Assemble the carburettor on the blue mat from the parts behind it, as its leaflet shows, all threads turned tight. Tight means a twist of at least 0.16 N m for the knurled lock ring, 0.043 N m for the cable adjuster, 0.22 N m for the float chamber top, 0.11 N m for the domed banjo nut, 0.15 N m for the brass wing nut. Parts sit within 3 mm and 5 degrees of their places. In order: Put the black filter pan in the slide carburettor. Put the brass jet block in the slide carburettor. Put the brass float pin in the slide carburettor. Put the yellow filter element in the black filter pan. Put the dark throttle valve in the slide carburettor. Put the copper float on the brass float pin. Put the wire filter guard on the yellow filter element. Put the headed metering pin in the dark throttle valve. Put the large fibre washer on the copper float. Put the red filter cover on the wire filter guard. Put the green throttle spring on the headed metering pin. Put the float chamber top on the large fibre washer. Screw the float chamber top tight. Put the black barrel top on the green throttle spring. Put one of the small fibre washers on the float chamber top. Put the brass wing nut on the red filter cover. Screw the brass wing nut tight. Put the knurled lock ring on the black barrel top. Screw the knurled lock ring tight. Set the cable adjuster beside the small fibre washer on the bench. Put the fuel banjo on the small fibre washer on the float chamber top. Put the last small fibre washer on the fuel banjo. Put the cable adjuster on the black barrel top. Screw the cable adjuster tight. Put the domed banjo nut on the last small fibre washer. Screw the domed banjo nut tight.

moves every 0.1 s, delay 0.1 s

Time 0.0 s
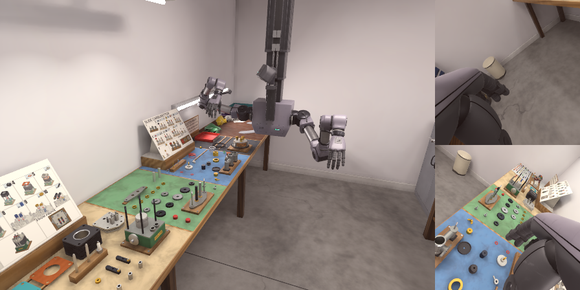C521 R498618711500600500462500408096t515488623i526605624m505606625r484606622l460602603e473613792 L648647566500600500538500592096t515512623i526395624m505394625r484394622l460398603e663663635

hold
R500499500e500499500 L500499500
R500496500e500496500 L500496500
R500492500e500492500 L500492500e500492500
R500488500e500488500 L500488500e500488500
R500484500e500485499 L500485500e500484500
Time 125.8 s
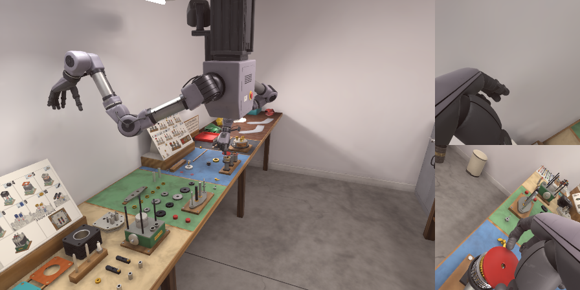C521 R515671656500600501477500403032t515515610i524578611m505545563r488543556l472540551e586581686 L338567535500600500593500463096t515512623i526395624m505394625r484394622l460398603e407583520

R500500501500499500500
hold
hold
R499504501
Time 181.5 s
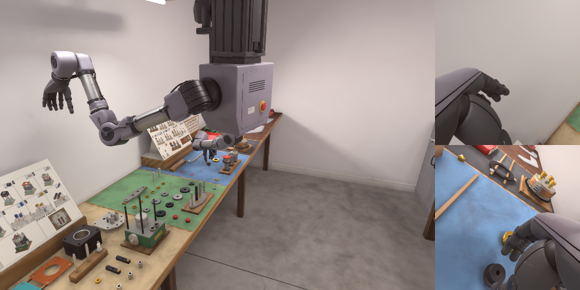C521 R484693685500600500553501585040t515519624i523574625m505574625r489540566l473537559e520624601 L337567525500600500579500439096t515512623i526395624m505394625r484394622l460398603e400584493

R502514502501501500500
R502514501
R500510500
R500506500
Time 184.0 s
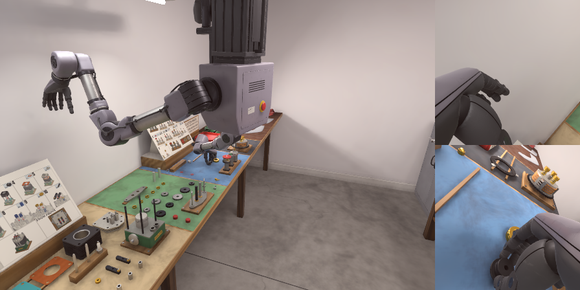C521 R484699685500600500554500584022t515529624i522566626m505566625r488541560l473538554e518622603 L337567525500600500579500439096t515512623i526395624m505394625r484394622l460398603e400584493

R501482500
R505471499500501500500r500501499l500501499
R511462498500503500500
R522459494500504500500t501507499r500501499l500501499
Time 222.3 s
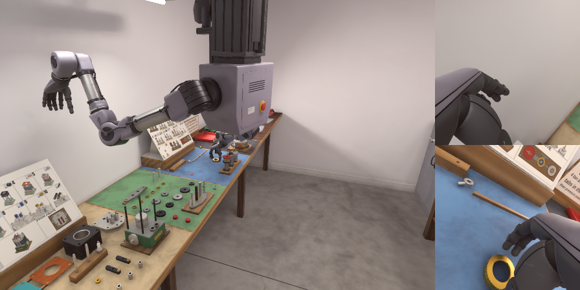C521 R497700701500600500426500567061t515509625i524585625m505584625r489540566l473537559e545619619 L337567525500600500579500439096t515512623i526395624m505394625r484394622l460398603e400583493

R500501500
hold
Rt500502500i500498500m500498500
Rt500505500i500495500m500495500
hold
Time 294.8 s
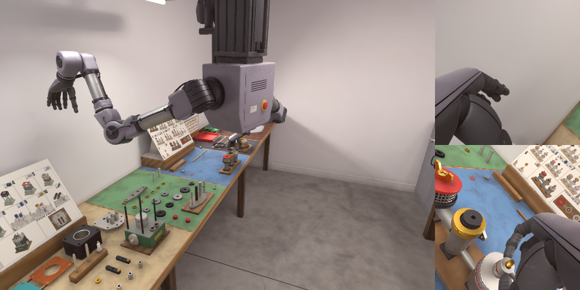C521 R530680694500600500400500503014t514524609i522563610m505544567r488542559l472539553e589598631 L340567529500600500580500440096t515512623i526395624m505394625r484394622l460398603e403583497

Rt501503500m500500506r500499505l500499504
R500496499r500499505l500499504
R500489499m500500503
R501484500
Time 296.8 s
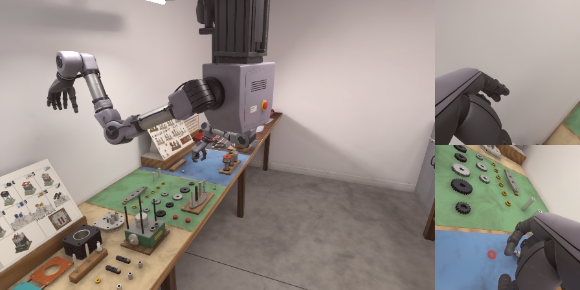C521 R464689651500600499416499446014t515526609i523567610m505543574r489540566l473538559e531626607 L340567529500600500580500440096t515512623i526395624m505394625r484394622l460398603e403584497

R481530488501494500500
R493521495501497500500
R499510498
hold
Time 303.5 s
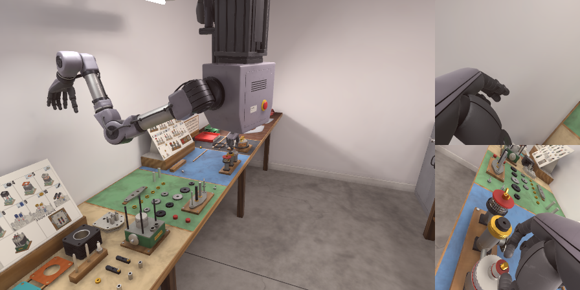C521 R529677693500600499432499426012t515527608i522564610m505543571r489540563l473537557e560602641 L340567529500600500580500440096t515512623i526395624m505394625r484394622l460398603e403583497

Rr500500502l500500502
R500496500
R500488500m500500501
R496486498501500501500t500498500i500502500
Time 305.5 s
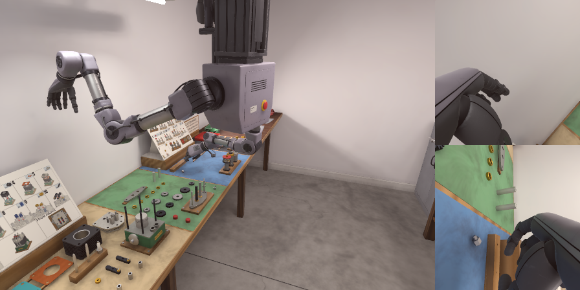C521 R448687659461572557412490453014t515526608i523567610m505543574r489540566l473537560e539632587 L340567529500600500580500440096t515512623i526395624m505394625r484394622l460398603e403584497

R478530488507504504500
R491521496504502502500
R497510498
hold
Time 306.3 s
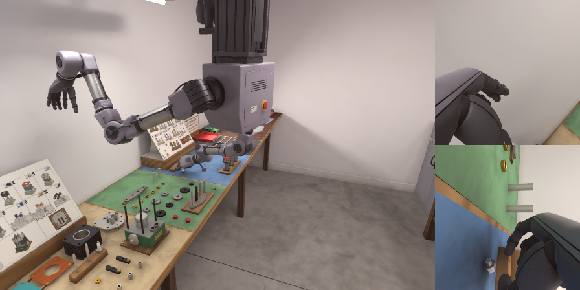C521 R440699655460565565411489457014t515526608i523567610m505543574r489540566l473537560e532631586 L340567529500600500580500440096t515512623i526395624m505394625r484394622l460398603e403583497

R499515503
R500511501
R501506500
hold
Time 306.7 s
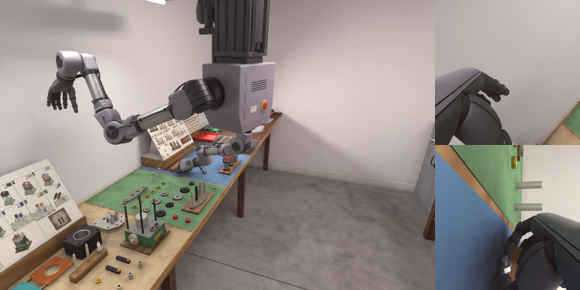C521 R439703656460564566411488457014t515526608i523567610m505543574r489540566l473537560e531631590 L340567529500600500580500440096t515512623i526395624m505394625r484394622l460398603e403583497

hold
Rt501502500i500498500
Rt501506500i500495500
Rt500505500
Ri500495500
Ri500495500
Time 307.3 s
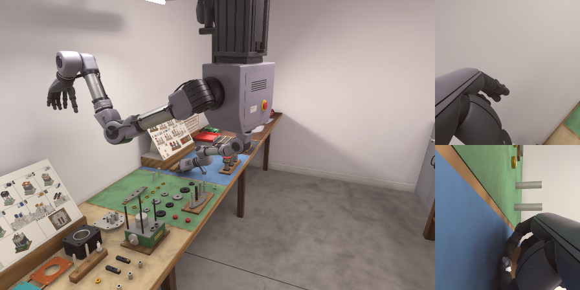C521 R439703656460564565411488457008t516531608i522563609m505543574r489540566l473537560e531631590 L340567529500600500580500440096t515512623i526395624m505394625r484394622l460398603e403584497

Rt500501500i499495500
Rt500502500i499495500
Rt500503500i499495500
Rt500500499i500499499
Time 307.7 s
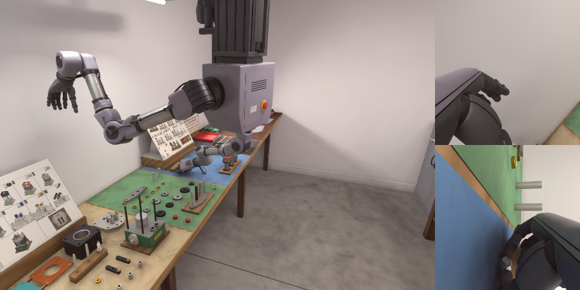C521 R439703656460564565411488457005t515532609i522559610m505543574r489540566l473537560e531631590 L340567529500600500580500440096t515512623i526395624m505394625r484394622l460398603e403584497

Rt501502498i500498498m500500497r500500497l500500498
hold
Rt501504499i500497499m500500497r500500497l500500497
Rm500500497r500500497
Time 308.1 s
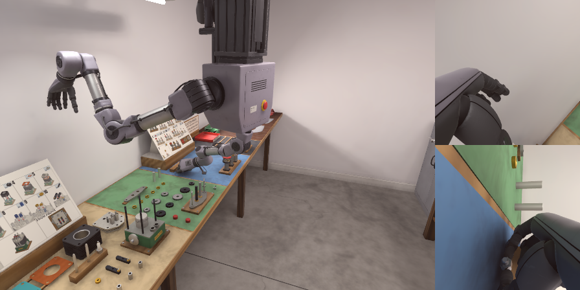C521 R439704656460564565411488457004t515532608i522558609m505543572r489540563l473538558e531631590 L340567529500600500580500440096t515512623i526395624m505394625r484394622l460398603e403584497

Rm500500497r500500497l500500498
Rm500500497l500500498
R501500500m500500497r500501498
R502491500498500498500
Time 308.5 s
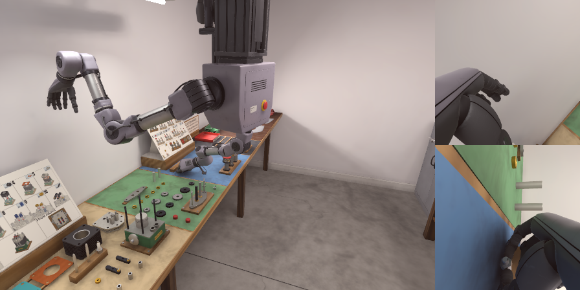C521 R439704656460564565411488457004t515532608i522558609m505543568r489540560l473538555e531631590 L340567529500600500580500440096t515512623i526395624m505394625r484394622l460398603e403583497

R504479501495500496500t501502499r500501499l500501499
R514468504489501493500i500498500
R529461509483502489500t500502499i500497499m500500501
R546461514477504484500t500503499
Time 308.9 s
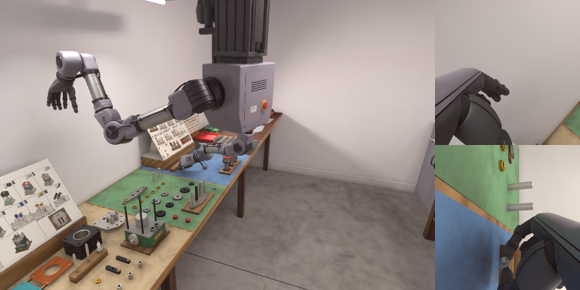C521 R444694656466575557410490458003t516533608i522558609m505543567r488541559l473538554e537632587 L340567529500600500580500440096t515512623i526395624m505394625r484394622l460398603e403583497

R554467517473505482500m500501500
R561471519470506482500i500497499
R562477519470506483500
R565481519468506482500
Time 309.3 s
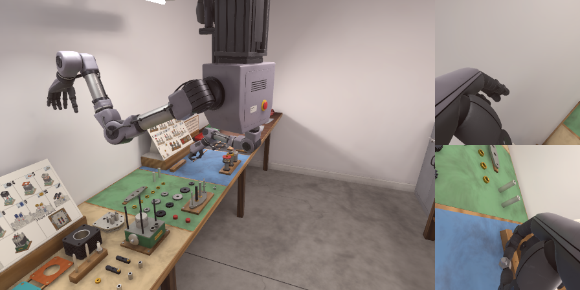C521 R468681662490596525405498468003t515533608i522558609m505544567r488541559l473538554e553628605 L340567529500600500580500440096t515512623i526395624m505394625r484394622l460398603e403583497

R564485520468507483500
R564488520468509485500
R567491520468510485500
R567494520468510487500
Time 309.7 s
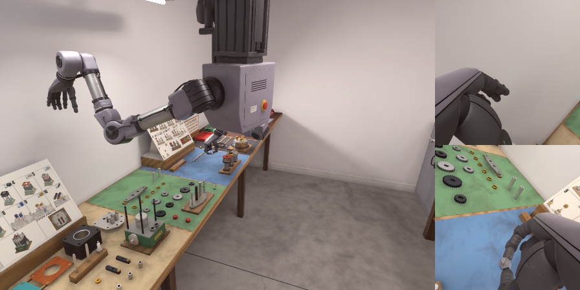C521 R497676668514597479403509478003t515533608i522558609m505544567r488541559l473538554e564615626 L340567529500600500580500440096t515512623i526395624m505394625r484394622l460398603e403583497

R561497518471510489500
R547500514478508492500
R531503509485506495500
R516503504491503497500
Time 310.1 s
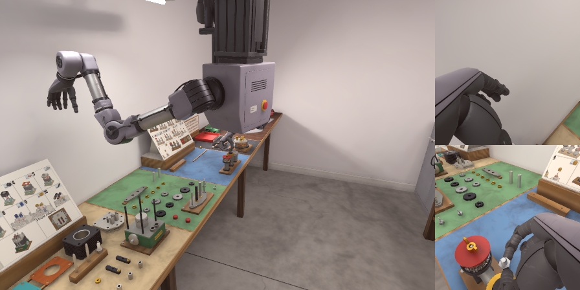C521 R520674673521579443402516486003t515533608i522558609m505544567r488541559l473538554e561606637 L340567529500600500580500440096t515512623i526395624m505394625r484394622l460398603e403583497

R505501501
hold
hold
R499504501m500500501r500500501
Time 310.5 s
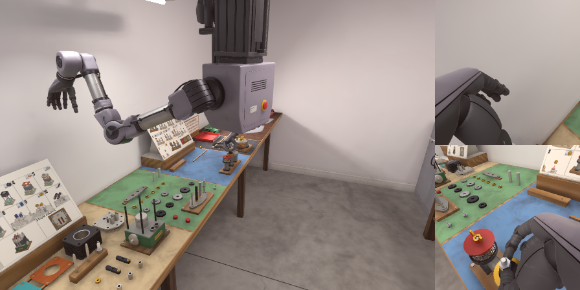C521 R523675673521576439402517487003t515533608i522558609m505544567r488541559l473538554e559606638 L340567529500600500580500440096t515512623i526395624m505394625r484394622l460398603e403584497

R499506501t501502500
R498504501
R500502501
hold
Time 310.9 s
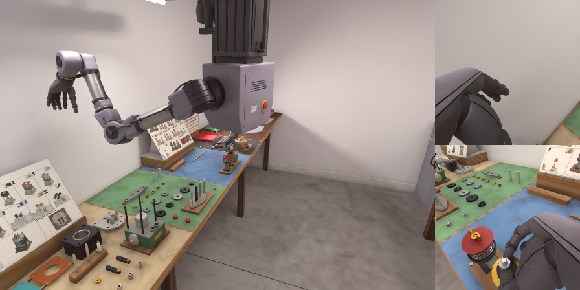C521 R523676674521576439402517487004t516532608i522558610m505544568r488541560l473538554e556606638 L340567529500600500580500440096t515512623i526395624m505394625r484394622l460398603e403583497

hold
Ri500498499
Rt500501500i500499500
Rt500499500i500501500
hold
Rt500499500i500501500
Rt500498500i500502500
Rt500496500i500504500
Rt500495500i500505500
Rt500497500
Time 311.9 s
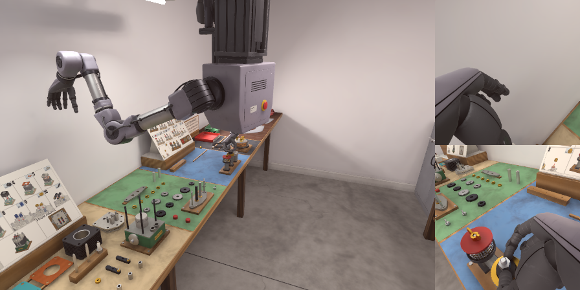C521 R523676674521576439402517487010t516528608i522561609m505544568r488541560l473538554e556606638 L340567529500600500580500440096t515512623i526395624m505394625r484394622l460398603e403584497

Rt500499500i500503501
R500499500t500501500
R500492500i500502501
R500485500t500501500
R500480500t500501500m500499503r500499503l500499502
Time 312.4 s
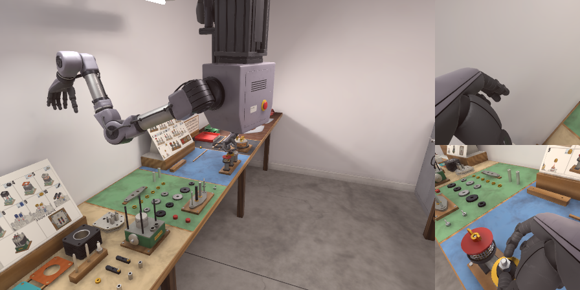C521 R523674674521576439402517487011t516528608i522564610m505544568r488541560l473538554e559606638 L340567529500600500580500440096t515512623i526395624m505394625r484394622l460398603e403583497

R500479500i500499500m500499505r500499504l500499504
R500486500r500499504
Rt499501500m500500503r500500503l500500503
R500500499m500500502r500500502
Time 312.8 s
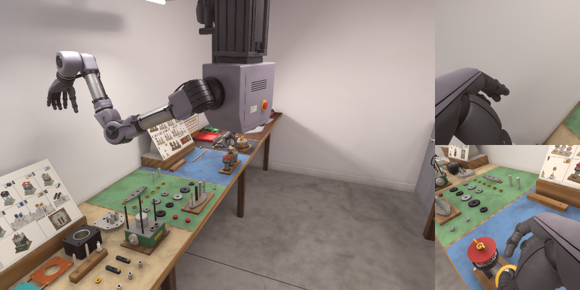C521 R523667674522576439402517487010t516529608i522564610m505543572r489540564l473537558e564604638 L340567529500600500580500440096t515512623i526395624m505394625r484394622l460398603e403583497

hold
Rl500500501
Rt500497504i500505506m500500505
Rt500486513i501517514m500502521
Rt500475516i503532515m500522542
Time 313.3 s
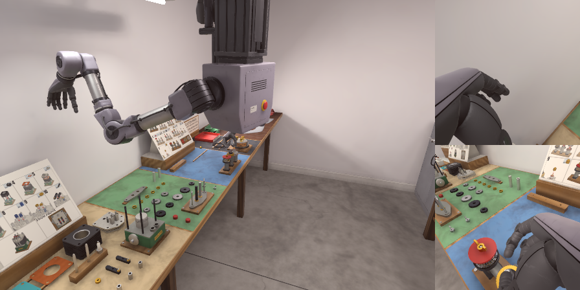C521 R523667674521576439402517487012t515527611i523567614m505543577r489540566l473538560e564604638 L340567529500600500580500440096t515512623i526395624m505394625r484394622l460398603e403583497

Rt500469511i503532508m500555544
Rt500472502i502523500m500553528
Ri501510498m500536509
Rm500518500
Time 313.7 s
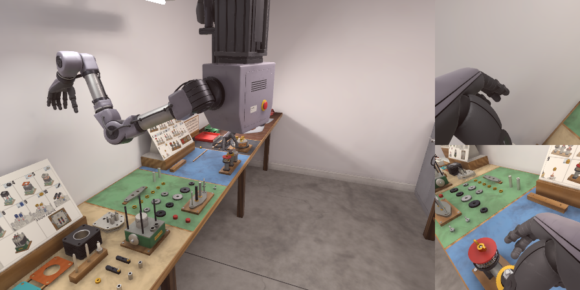C521 R523667674521576439402517487091t515493624i526603625m505594626r489540566l473538560e564604638 L340567529500600500580500440096t515512623i526395624m505394625r484394622l460398603e403583497

hold
hold
hold
hold
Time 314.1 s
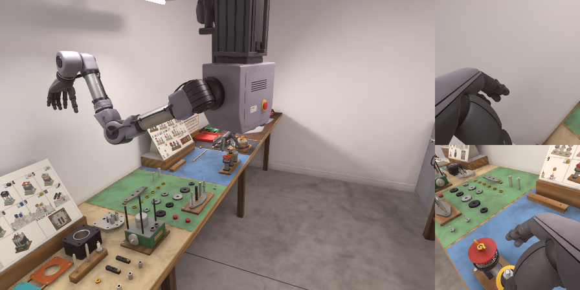C521 R523667674521576439402517487096t515488623i526605625m505606625r489540566l473538560e564604638 L340567529500600500580500440096t515512623i526395624m505394625r484394622l460398603e403583497

R500498499507491504500t500507502i500498501m500498500
R499497498514481508500t500510502i500495501m500495500
R500497497519475512500t500513501i499492501m500492500
R500497496521472515500t500512500i499491500m500490500
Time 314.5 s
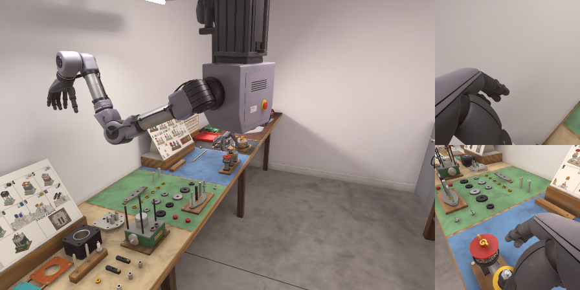C521 R522667674525588459406511466088t515498625i525599626m505601625r489540566l473538560e570605636 L340567529500600500580500440096t515512623i526395624m505394625r484394622l460398603e403583497

R502497496521471518500t500509500i499490500m500489500
R503498497520472521500t500509500i499490500m500489500
R503498497516477519500t500510500i499490500m500489500
R503499498512482516500t500511500i499490500m500489500
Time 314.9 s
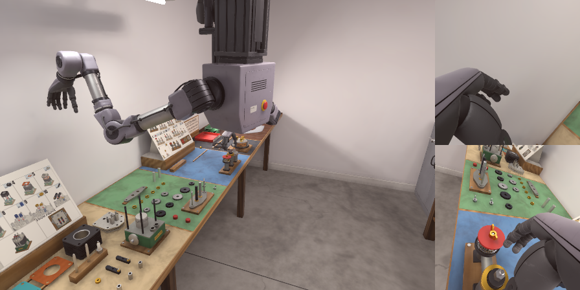C521 R523666674508600494425502434062t515510625i524587626m505587625r489540566l473538560e583600634 L340567529500600500580500440096t515512623i526395624m505394625r484394622l460398603e403583497

R501499499506491510500t500510500i499490500m500489500
R500500500502497504500t500509500i499489500m500489500
Rt500509500i499489500m500489500
R500500500t500499500i500499500m500499500
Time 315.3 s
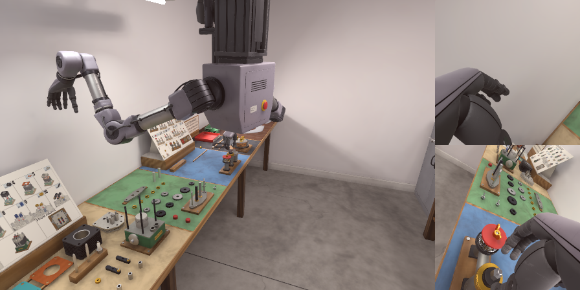C521 R523666674500600501431500428036t515522625i523573626m505573625r489540566l473538560e587597634 L340567529500600500580500440096t515512623i526395624m505394625r484394622l460398603e403583497

Rt500505499i500496499m500497499r500500499l500500499
Rt500501500i500496500m500498500r500500501l500500499
Rt500504500m500495500l500500501
Rt500502500m500496500r500500501l500500501
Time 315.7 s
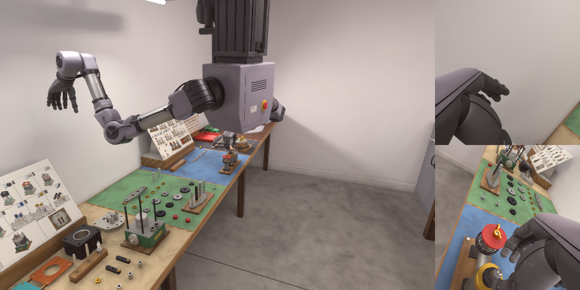C521 R523666674500600500431500428030t515524625i522569626m505570625r489540566l473538559e587597634 L340567529500600500580500440096t515512623i526395624m505394625r484394622l460398603e403583497

R500501500t500505499i500498499m500498499r500500499l500501500
R500506500500498500500t500502500i500498500m500498500r500500499l500500499
R500511500500497500500t500503499i500497499m500499500
R499513499t500506498i500495499m500497499r500500498l500500498
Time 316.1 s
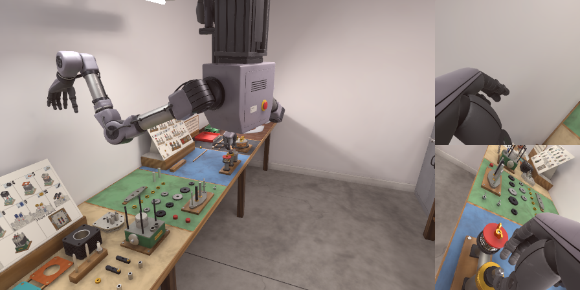C521 R523669674500600500432500426024t515528624i522566625m505567625r489540566l473538559e585600633 L340567529500600500580500440096t515512623i526395624m505394625r484394622l460398603e403584497

R500511500t500501500i500499500m500498500r500500501l500500501
R500506500500501499500t500501501i500497501m500496501r500500501l500500501
R500502500500502500500m500497501
R500500500500502500500t500503500i500495500m500496500
